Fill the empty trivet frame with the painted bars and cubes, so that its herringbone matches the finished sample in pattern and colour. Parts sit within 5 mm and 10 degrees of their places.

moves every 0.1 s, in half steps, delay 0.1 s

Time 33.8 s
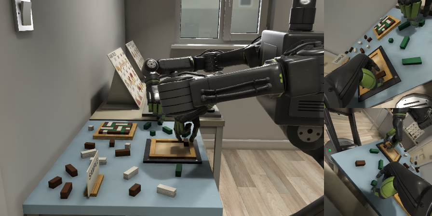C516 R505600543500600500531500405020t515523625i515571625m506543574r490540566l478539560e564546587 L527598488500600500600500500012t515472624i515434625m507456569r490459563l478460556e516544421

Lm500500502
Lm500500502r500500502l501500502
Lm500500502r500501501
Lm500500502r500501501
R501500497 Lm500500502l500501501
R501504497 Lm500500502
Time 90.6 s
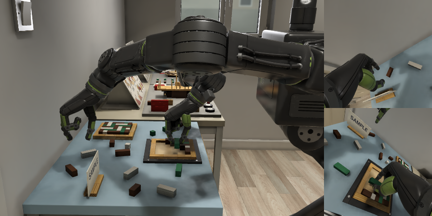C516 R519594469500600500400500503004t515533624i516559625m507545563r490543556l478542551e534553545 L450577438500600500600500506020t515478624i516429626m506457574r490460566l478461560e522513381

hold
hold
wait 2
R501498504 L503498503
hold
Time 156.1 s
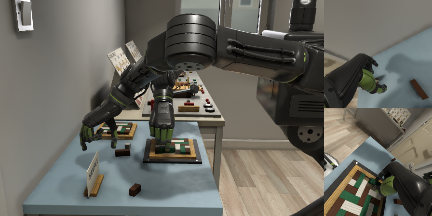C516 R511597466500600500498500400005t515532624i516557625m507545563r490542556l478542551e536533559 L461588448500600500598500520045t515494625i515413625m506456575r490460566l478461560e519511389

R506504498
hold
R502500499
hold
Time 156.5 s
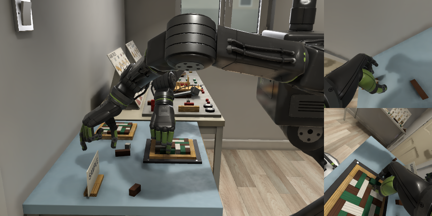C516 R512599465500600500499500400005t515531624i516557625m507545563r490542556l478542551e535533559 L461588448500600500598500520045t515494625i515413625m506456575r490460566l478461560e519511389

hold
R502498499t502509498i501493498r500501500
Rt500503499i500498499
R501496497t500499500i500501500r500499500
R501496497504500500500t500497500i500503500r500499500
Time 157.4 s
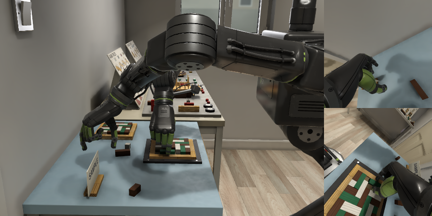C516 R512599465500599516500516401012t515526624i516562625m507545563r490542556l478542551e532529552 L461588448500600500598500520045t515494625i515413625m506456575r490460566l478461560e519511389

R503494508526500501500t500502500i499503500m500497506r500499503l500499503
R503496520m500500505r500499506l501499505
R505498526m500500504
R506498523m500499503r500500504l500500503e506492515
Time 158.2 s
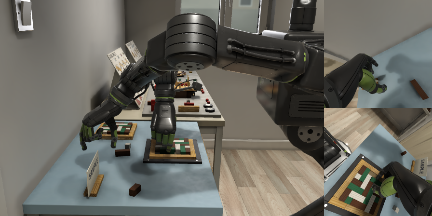C516 R513598471500595531500531405011t515528624i515566626m507542572r490540565l478540559e531522548 L461588448500600500598500520045t515494625i515413625m506456575r490460566l478461560e519511389

R502498499l500499501
R500498494m500501501
R502498493
hold
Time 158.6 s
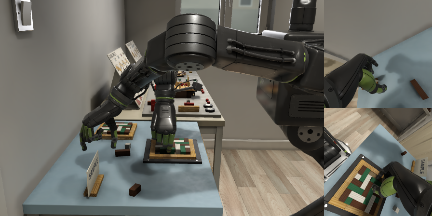C516 R513598470500595531500531405012t515528624i515566626m506543573r490540566l478539560e531523548 L461588448500600500598500520045t515494625i515413625m506456575r490460566l478461560e519511389

hold
Rl501500500
R501496502t500494500i500505500
R501482504
R503464509498500501500 L503498503
R508456538492500501500 L513502517
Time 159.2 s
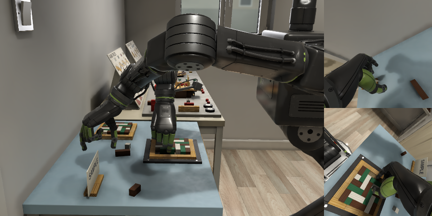C516 R513597470500595531500531405017t515524624i515569626m506544574r490540566l479539560e531522548 L461588448500600500598500520045t515494625i515413625m506456575r490460566l478461560e519511389

R511458571485500499500 L523506534
R513470593478500499500e559506608 L537510559
R515484599477500500500e573516612 L545512575500502500500
R516494596477502500500e580526602 L545514571
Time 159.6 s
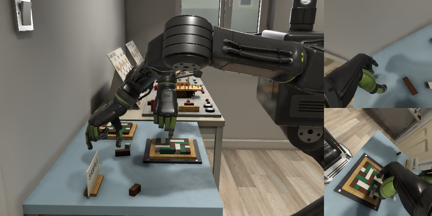C516 R514589480500597523500523403020t515522624i515571626m506544574r490540566l479539560e539521565 L464589452500600500598500520045t515494625i515413625m506456575r490460566l478461560e518512394

R516498590478500499500e581528585 L539514560500502500500
R511498577483500500500 L529516545
R509500565487500500500 L521518528
R508498550491500499500 L512516515
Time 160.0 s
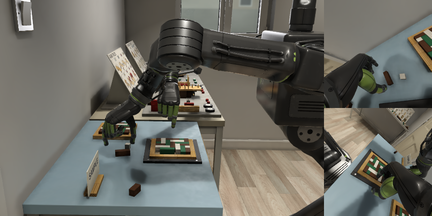C516 R517588501500600505499505400020t515522624i515571626m506544574r490540566l479539560e556526584 L474593468500600500598500519045t515494625i515413625m506456575r490460566l478461560e516514404

R508498540496500500500 L505516502
R506498528 L501510497
R504498518500500500500
hold
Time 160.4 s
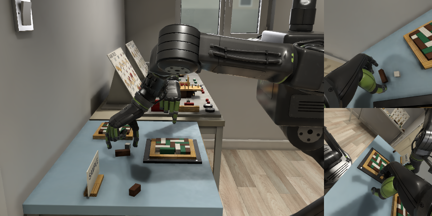C516 R518588511500600500499500400020t515522624i515571626m506544574r490540566l479539560e565528590 L475597470500600500598500519045t515494625i515413625m506456575r490460566l478461560e515516406

hold
hold
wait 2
R500498496 L500498496
hold
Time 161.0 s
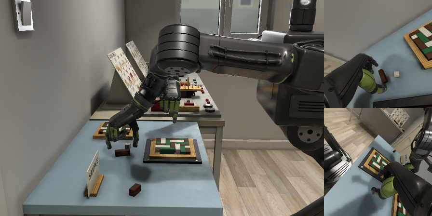C516 R518588512500600500499500400020t515522624i515571626m506544574r490540566l479539560e566528590 L475597470500600500598500519045t515494625i515413625m506456575r490460566l478461560e515516406

hold
R501498497
hold
Lt500496500i500505500
L501508497
L503520497t500496500
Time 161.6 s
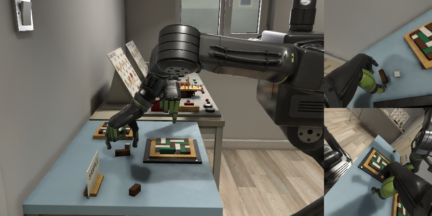C516 R518588511500600500499500400020t515522624i515571626m506544574r490540566l479539560e565528590 L475597470500600500598500519044t515493625i515414625m506456575r490460566l478461560e515516406

L503520497t500496500i500505500
L502514499i500505500
Lt500497500i500505500
Lt500497500i500505500
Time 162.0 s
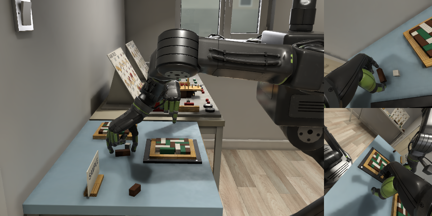C516 R518588511500600500499500400020t515522624i515571626m506544574r490540566l479539560e565529590 L475601470500600500598500519035t515488625i515420625m506456575r490460566l478461560e515519406

Lt500496500i500505500
Lt500496500i500505500
Lt500496500i500505500
L501498497i500504499m500500499l501500499
Lt501492499i501508499m500500497r500500498l501500498
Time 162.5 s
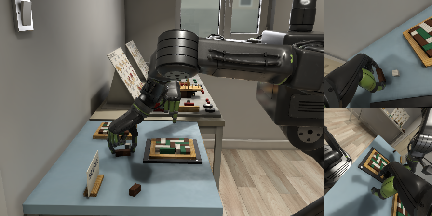C516 R518588511500600500499500400020t515522624i515571626m506544574r490540566l479539560e565529590 L475601470500600500598500519030t515485625i515425626m506456574r490460566l478461560e515519407

Lt501488498i501511498r500500497l501500497
L503494497m501500497
L506478498t501488498i501513497m501500497r500500497l500500497
L514458497500502500500i501513498m500500497r500500497
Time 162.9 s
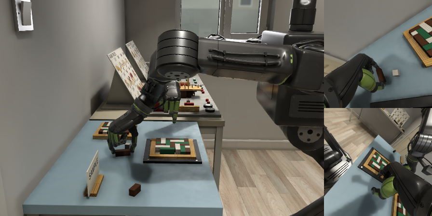C516 R518588511500600500499500400020t515522624i515571626m506544574r490540566l479539560e565529590 L475601470500600500598500519028t515484624i515426625m506456572r490460564l479461558e515519406

L545450494500508500500m500500497l500500498
L579454490500514500500m500500497r500500497l501499498
L598470487500518500500e510464471
L600486489500518500500m500500497r500499497l500499498
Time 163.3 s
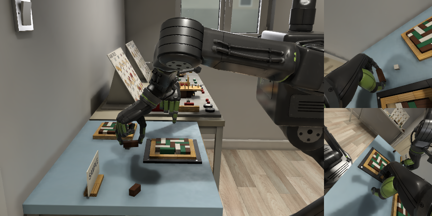C516 R518588511500600500499500400020t515522624i515571626m506544574r490540566l479539560e565529590 L484592469500600500599501513028t515484624i515426625m506456568r490460560l479460555e516512402

L592496489499516498500
L581500489499514498500m500500497r500499498l500500498
L566504493500510500500
L549508495500506500500
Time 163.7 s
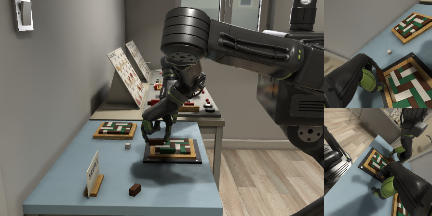C516 R518588511500600500499500400020t515522624i515571626m506544574r490540566l479539560e565528590 L502590467500600500600500502028t515484624i515426626m506456565r490459558l479459553e518508398

L528512496t500488499m500499499r499499499l500499499
L511514496
hold
L502502499
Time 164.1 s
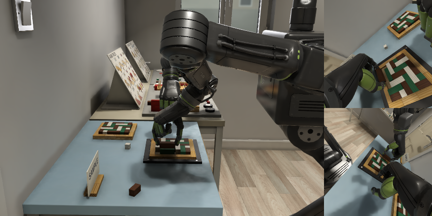C516 R518588511500600500499500400020t515522624i515571626m506544574r490540566l479539560e565528590 L510593466499600500600501498028t515484624i515427626m507455563r490458556l478459551e517510399

hold
hold
L501506497500502500500
L501514497
